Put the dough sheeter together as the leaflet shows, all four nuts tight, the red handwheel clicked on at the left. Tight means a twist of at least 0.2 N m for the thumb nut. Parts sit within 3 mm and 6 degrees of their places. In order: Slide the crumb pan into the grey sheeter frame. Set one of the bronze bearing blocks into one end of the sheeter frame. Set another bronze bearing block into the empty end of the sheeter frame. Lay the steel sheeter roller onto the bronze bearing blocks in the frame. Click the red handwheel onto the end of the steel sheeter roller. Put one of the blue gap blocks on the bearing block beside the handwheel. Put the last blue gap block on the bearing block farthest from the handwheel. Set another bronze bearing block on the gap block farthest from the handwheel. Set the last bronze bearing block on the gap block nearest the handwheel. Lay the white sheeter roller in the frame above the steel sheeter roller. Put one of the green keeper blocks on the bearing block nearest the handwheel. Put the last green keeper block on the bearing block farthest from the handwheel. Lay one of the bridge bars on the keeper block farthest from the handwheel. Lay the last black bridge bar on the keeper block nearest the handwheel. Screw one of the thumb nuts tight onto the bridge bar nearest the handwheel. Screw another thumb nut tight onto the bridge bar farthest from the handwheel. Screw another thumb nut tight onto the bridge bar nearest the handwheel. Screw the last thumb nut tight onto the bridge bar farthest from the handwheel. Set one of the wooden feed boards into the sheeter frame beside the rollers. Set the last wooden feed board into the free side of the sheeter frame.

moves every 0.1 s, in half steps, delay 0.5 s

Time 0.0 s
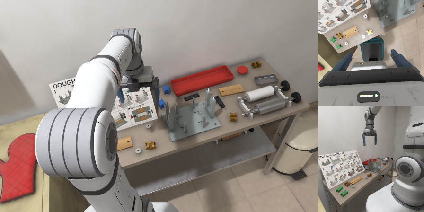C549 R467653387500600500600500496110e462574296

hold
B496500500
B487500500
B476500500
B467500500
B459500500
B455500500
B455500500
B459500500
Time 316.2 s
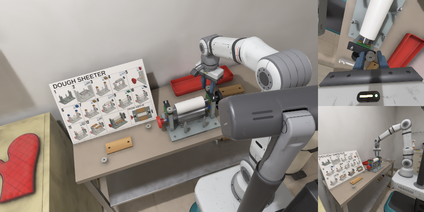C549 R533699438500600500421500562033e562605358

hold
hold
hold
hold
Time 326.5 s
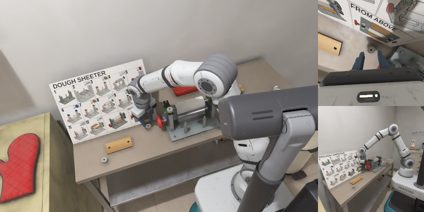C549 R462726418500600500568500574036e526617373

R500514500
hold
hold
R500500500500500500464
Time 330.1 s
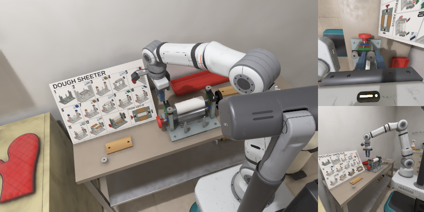C549 R482691423499600499457500590025e547607362

hold
R500500500
R500504500
R502508500500500498500
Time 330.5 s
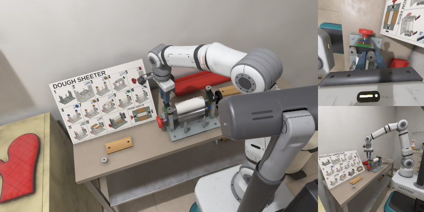C549 R485696424500600499450500587025e548607362

R502508500
R500508500
R500508500
R500510500
R500508500
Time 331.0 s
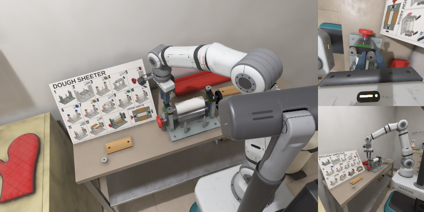C549 R485696424500600499450500587025e548607362

R500508500
R498510498
R500500500
hold
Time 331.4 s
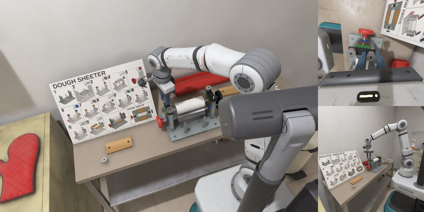C549 R485698424500600499450501587025e547608363

hold
hold
hold
hold
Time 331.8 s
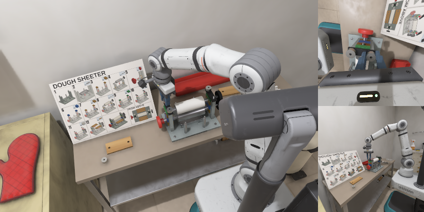C549 R486699424500600500450500587025e547608363

R498500498500544500500
R498500498500590500500
R498500498500606500500
R498500498500606500500
R498500498500606500500
R498500498500606500500
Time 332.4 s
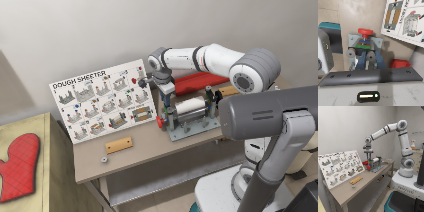C549 R486699424500600500450501587025e547608363

R498500498500608500500
R498500496500608500500
R498500496500608500500
R498500496500608500500
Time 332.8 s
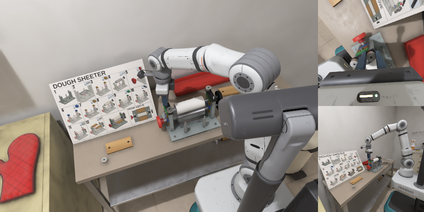C549 R486699424500600499520500598025e547608363

R498500496500606500500
R496500496500606500500
R496500496500608500500
R496500496500608502500
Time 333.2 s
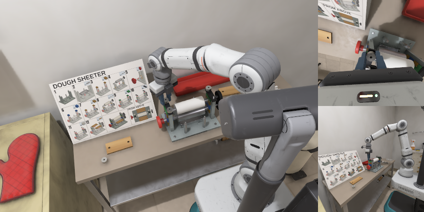C549 R486699424500600499585500553025e547608363

R496500496500606502500
R496498496500606500500
R494498496500608502500
R494498498500608502500
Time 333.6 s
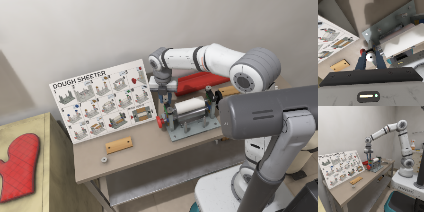C549 R486699424500600500597500476025e547608363

R494498498500606502500
R494498498500600502500
R494498498500562500500
R494498498500522500500
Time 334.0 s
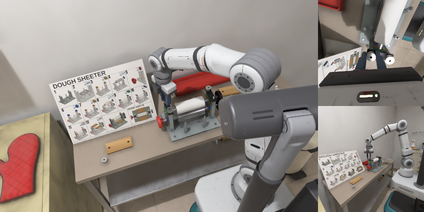C549 R486699424501600500541500409025e547608363

hold
hold
R498500500500500500500
hold
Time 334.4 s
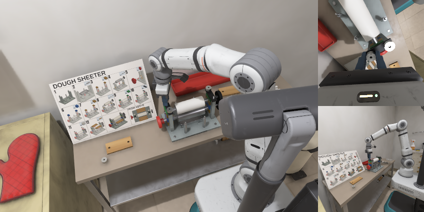C549 R486699424500600500474500403025e547608363

hold
hold
R500500500
hold
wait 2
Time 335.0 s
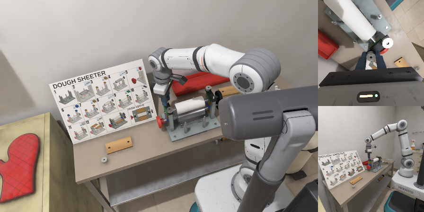C549 R486699424501600499465500406025e547608363

R500500500500500500510
R500500500500500500508
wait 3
R498500500500472502500
R496498500500426502500
R496498500500398500500
R498500498500390500500
R500500498500390502500
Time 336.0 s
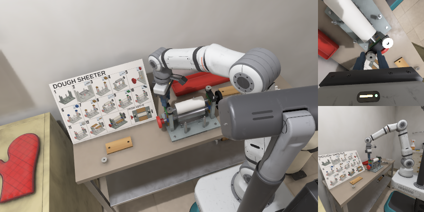C549 R486699424501600499465500406033e547608363

R500498500500390502500
R500500500500390500500
R500500500500388500500
R500500500500388500500
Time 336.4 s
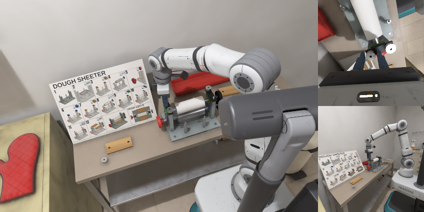C549 R485699424500600499511499401033e547608363

R500500500500390500500
R500500500500390500500
R500498500500390500500
R500498500500390500500
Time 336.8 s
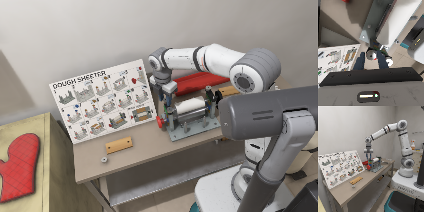C549 R485699424500600499581500441033e547608363

R500500500500390500500
R500500500500390500500
R500500500500390500500
R500500500500388500500
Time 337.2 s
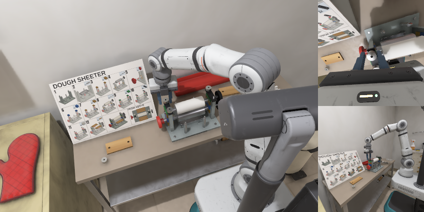C549 R485699424500600499598500521033e547608363

R500500500500388500500
R500500500500390502500
R500500500500390502500
R502498500500390500500
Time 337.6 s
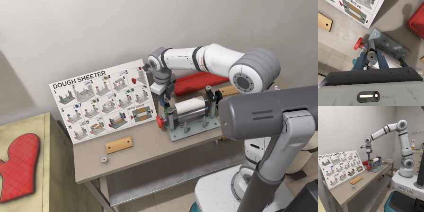C549 R485699424500600499551501586033e547608363

R500498500500390500500
R500500500500390500500
R500500500502390500500
R500500500500390500500
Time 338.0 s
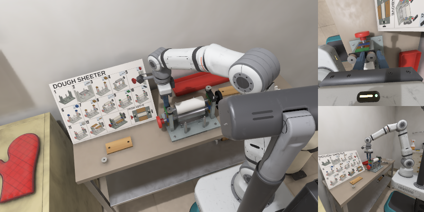C549 R485699424500600499469501595033e547608363

R500500498500390500500
R500500500500418502500
R500498500500462502500
hold
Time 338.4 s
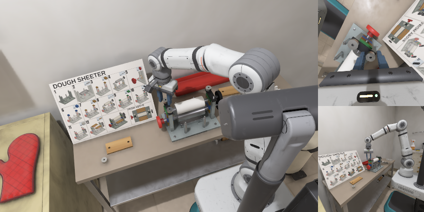C549 R485699424500600499409501542033e547608363

R500500500500500500467
hold
hold
hold
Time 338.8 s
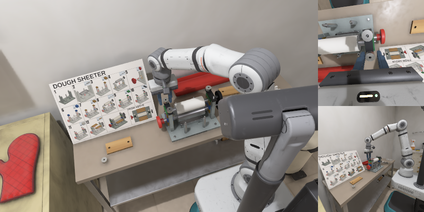C549 R485699424500600499406500465033e547608363

hold
hold
hold
hold
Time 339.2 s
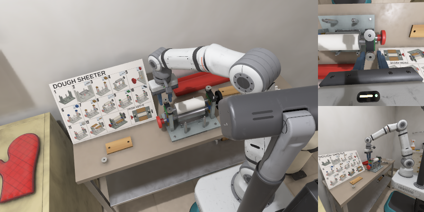C549 R485699424500600499407500464028e547608363

R496500498500544500500
R496500498500588500500
R496500498500602500500
R496500498500604500500
R496500498500604500500
R496500498500604500500
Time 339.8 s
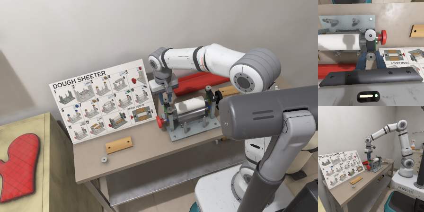C549 R486699424500600500405500468025e547608363

R498500498500604500500
R498500498500604500500
R498500498498604500500
R498500498498604500500
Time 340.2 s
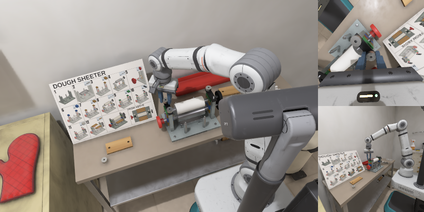C549 R486699424500600500409500542025e547608363

R498500498500604500500
R498500498500604500500
R498500498498606500500
R498500498498606500500
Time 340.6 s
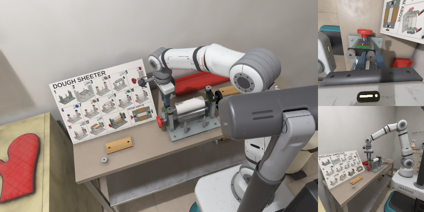C549 R486699424500600500464500593025e547608363

R496500498500604500500
R496500498500604500500
R496500498500604500500
R496498498500604500500
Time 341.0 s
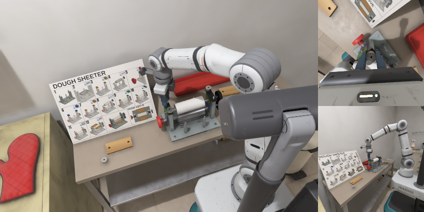C549 R486699424500600500540500592025e547608363

R496498498500604502500
R496498498500604502500
R496498498500604500500
R496498498500604500500
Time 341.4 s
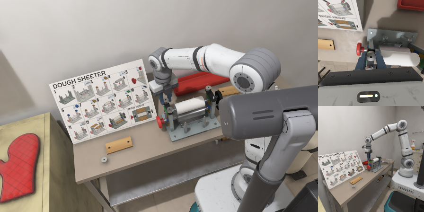C549 R486699424500600500593500537025e547608363

R496498498500604502500
R496498498500606502500
R496498498500606500500
R496498498500604500500
